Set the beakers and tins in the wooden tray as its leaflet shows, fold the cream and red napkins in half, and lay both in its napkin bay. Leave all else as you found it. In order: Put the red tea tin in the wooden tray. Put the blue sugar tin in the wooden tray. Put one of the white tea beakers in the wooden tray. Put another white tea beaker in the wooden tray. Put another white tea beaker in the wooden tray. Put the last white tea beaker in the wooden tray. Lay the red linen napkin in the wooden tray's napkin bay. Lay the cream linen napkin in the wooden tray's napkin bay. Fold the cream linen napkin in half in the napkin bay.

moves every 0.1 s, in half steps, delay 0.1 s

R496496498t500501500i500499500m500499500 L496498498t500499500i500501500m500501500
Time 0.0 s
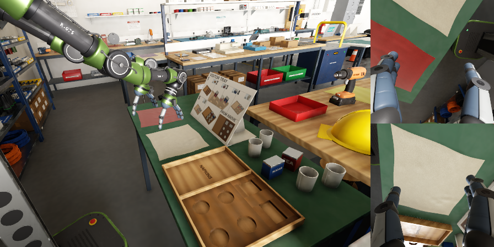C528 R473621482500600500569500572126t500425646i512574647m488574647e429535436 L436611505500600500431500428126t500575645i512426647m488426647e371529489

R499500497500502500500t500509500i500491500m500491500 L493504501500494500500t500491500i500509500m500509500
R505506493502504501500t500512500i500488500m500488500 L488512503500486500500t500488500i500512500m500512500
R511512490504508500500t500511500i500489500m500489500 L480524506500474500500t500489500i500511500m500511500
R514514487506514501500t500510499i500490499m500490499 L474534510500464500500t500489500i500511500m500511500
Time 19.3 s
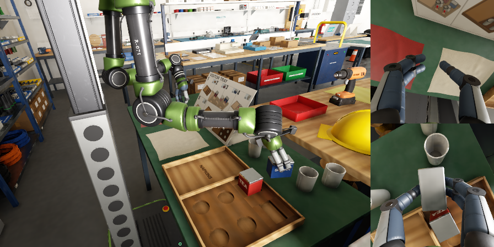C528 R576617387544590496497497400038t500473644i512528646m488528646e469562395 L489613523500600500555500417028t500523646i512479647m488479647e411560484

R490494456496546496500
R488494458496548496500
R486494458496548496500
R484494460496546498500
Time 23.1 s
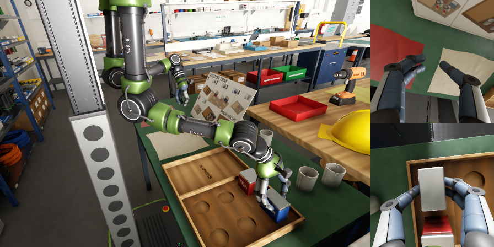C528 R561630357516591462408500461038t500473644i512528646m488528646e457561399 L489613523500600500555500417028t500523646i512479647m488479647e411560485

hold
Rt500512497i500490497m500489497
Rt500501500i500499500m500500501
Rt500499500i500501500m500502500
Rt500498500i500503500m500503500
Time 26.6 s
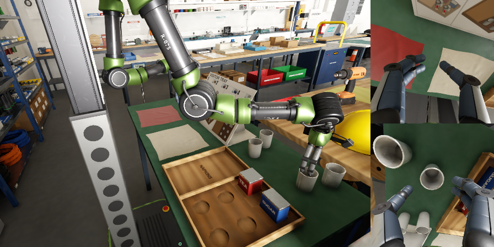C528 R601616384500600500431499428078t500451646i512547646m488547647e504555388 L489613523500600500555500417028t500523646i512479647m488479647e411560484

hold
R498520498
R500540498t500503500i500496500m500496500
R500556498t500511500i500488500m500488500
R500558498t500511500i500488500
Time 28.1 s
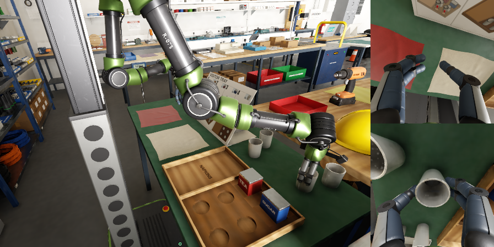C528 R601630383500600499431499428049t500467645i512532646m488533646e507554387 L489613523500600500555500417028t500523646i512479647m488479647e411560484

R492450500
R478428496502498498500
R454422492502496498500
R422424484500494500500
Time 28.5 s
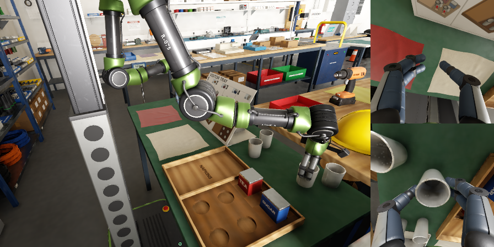C528 R599622383500600500431500427049t500467645i512532646m488533646e504555387 L489613523500600500555500417028t500523646i512479647m488479647e411560484

R398430478500492500500
R382440474500492502500
R374448474500492502500
R370452474500492502500
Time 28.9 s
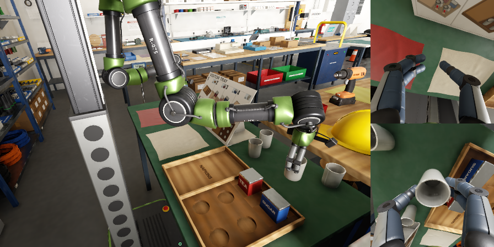C528 R582611379501600500435500424049t500467645i512532646m488533646e490559389 L489613523500600500555500417028t500523646i512479647m488479647e411560484

R368456476500492502500
R368464478498492502500
R366474480498492502500
R364488482498492502500
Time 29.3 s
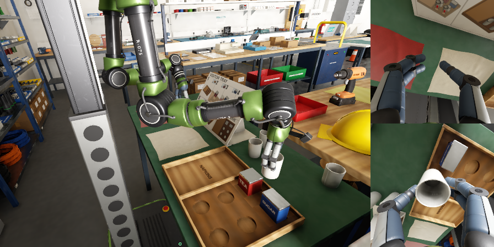C528 R560604375500600500438500421049t500467645i512532646m488533646e472562393 L489613523500600500555500417028t500523646i512479647m488479647e411560484

R364506484500492502500
R370530490500492502500
R384552494500492500500
R408576498500492500500
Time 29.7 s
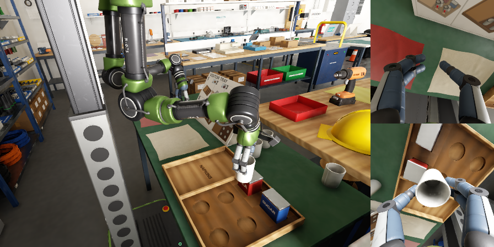C528 R538606373500600499442500419049t500467645i512532646m488533646e456561402 L489613523500600500555500417028t500523646i512479647m488479647e411560485

R434590498
R462586500
R480572500
R492546500
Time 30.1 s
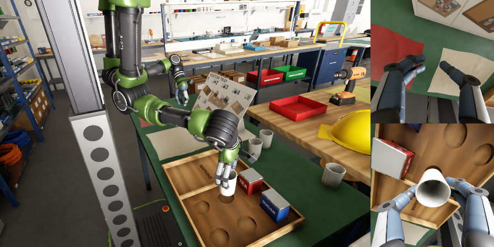C528 R527622373500600500445500417049t500467645i512532646m488533646e449558410 L489613523500600500555500417028t500523646i512479647m488479647e411560485

hold
hold
hold
hold
R500506500498500500500
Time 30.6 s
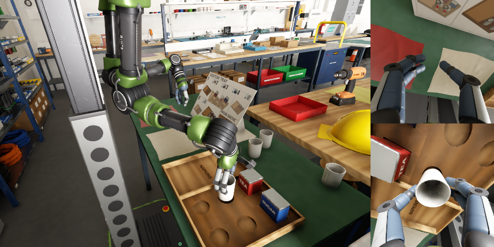C528 R526624372500600499444500417049t500467645i512532646m488533646e449558410 L489613523500600500555500417028t500523646i512479647m488479647e411560485

R502514498
R502520498
R500518498
R498514500
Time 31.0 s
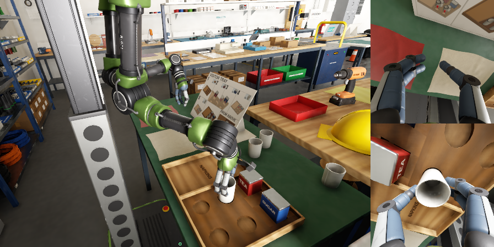C528 R527627372500600499445499417049t500467645i512532646m488533646e449558410 L489613523500600500555500417028t500523646i512479647m488479647e411560485

R498510500
R498506500
hold
hold
Rt500519496i500484497m500484497
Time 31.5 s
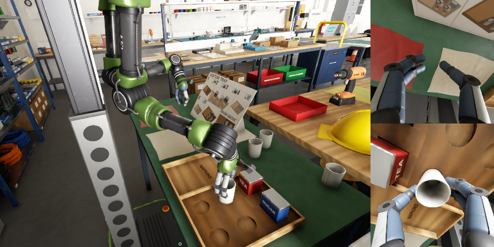C528 R527629372500600498444499417049t500467645i512532646m488533646e449558410 L489613523500600500555500417028t500523646i512479647m488479647e411560485

Rt500506499i500495499m500494499
Rt500499500i500501500m500501500
Rt500498500i500502500m500502500
Rt500497500i500503500m500503500
Rt500496500i500504500m500504500
Rt500492500i500509500m500508500
Ri500507500m500506500
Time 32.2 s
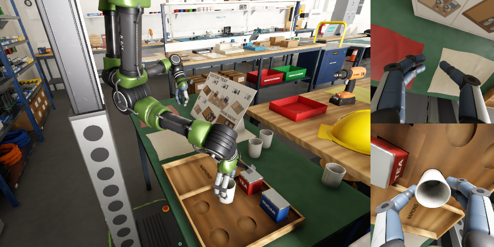C528 R527629372500600499444499417056t500463645i512536646m488537646e449558410 L489613523500600500555500417028t500523646i512479647m488479647e411560485

Rt500496500
Rt500498500
Rt500499501
hold
R500494500
R500474500
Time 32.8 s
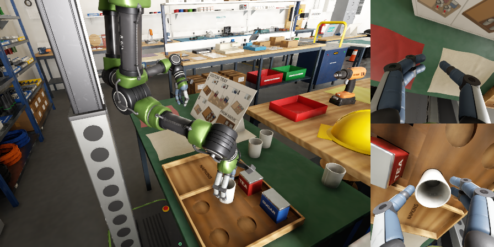C528 R527629372500600499444499417070t500456645i512542646m488542646e449558410 L489613523500600500555500417028t500523646i512479647m488479647e411560485

R500452500t500496500i500504500m500505500
R502432500i500505501
R508426502
R528434504500506500500i500502500
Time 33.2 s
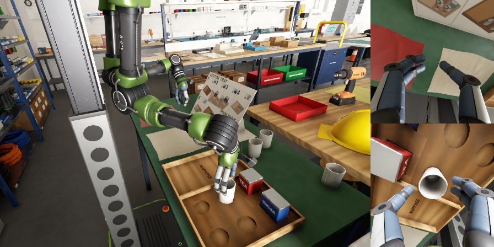C528 R527621372500600498444499417076t500453646i512546647m488546646e449558410 L489613523500600500555500417028t500523646i512479647m488479647e411560485

R554452508500510500500
R586472512500518500500
R612486516500522500500
R626496518502524500500
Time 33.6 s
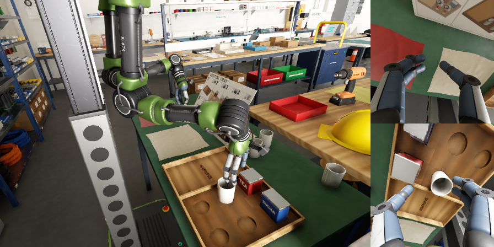C528 R537613374500600498439498421078t500452646i512547646m488547646e451559406 L489613523500600500555500417028t500523646i512479647m488479647e411560485

R630502520502526498500
R630504520502526498500
R628504520500526498500
R628502520500526498500
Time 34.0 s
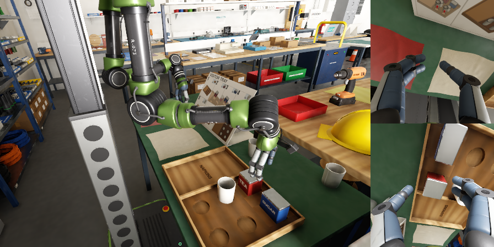C528 R560613377499600499427498431078t500452646i512547646m488547646e465562396 L489613523500600500555500417028t500523646i512479647m488479647e411560485

R628500520500528498500
R628496520500528498500
R628492518500528498500
R628490518500526498500
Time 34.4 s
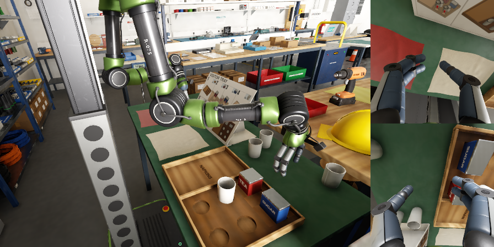C528 R582614381499600499417498444078t500452646i512547646m488547646e482561391 L489613523500600500555500417028t500523646i512479647m488479647e411560485

R628490518502526498500
R628490520502526498500
R626492520500526498500
R622498520500524496500
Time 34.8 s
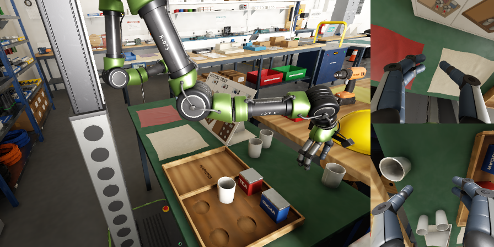C528 R605613384498600500409498458078t500452646i512547646m488547646e502556389 L489613523500600500555500417028t500523646i512479647m488479647e411560484

R614504518500522496500
R590514514500518498500
R560520510500512498500
R530516506
